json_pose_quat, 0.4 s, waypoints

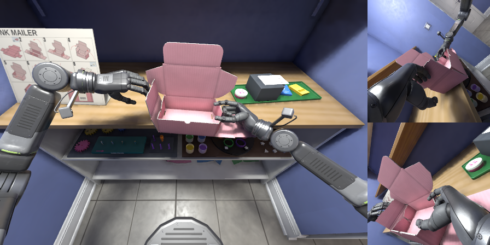R 510 -126 918, 10 99 -8, 100 -10 2, 40, tips 24 9 125, 19 84 126, 6 43 73, -10 40 65, -21 39 58. L 528 156 966, 36 -46 -81, 1 87 -49, 53, tips 15 -13 124, 21 -81 125, 4 -80 125, -13 -82 122, -28 -83 109. Base. Head 0 40. Camera 152 0 1267, 66 0 -75, 0 -100 0
{"right": {"position": [0.510, -0.126, 0.918], "rotation": [0.450, -0.539, -0.500, -0.508], "gripper": 0.040, "thumb": [0.024, 0.009, 0.125], "index": [0.019, 0.084, 0.126], "middle": [0.006, 0.043, 0.073], "ring": [-0.010, 0.040, 0.065], "little": [-0.021, 0.039, 0.058]}, "left": {"position": [0.528, 0.156, 0.966], "rotation": [0.179, -0.044, 0.950, -0.251], "gripper": 0.053, "thumb": [0.015, -0.013, 0.124], "index": [0.021, -0.081, 0.125], "middle": [0.004, -0.080, 0.125], "ring": [-0.013, -0.082, 0.122], "little": [-0.028, -0.083, 0.109]}, "base": [0.000, 0.000, 0.000], "head": [0.002, 0.698]}

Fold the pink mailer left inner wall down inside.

{"right": {"position": [0.509, -0.124, 0.907], "rotation": [0.456, -0.543, -0.497, -0.499], "gripper": 0.043, "thumb": [0.015, 0.008, 0.125], "index": [0.015, 0.087, 0.125]}, "left": {"position": [0.537, 0.099, 0.973], "rotation": [0.245, 0.022, 0.955, -0.166], "index": [0.021, -0.080, 0.125], "middle": [0.004, -0.081, 0.125]}}
